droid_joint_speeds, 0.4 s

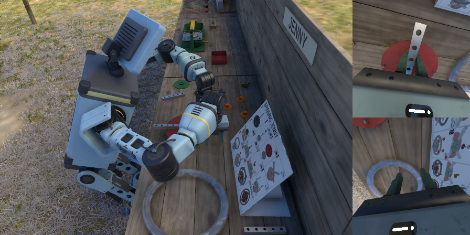R joints 135 61 -95 107 -78 99 -36, 469 -330 1045, 0 0 -100, 99 -12 0, 48. L joints 134 -3 -105 73 112 -80 55, 500 -78 985, -1 -1 -100, -29 -96 1, 20. Torso joints 411. Base. Camera 239 -1089 1811, 9 78 -62, 98 -18 -8

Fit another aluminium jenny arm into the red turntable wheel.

[0.00, 0.01, 0.00, 0.00, 0.00, 0.00, 0.00, 0.56, -0.12, -0.15, -0.03, -0.21, -0.06, 0.02, 0.00, 1.00, 0.000, 0.000, 0.000, 0.000]
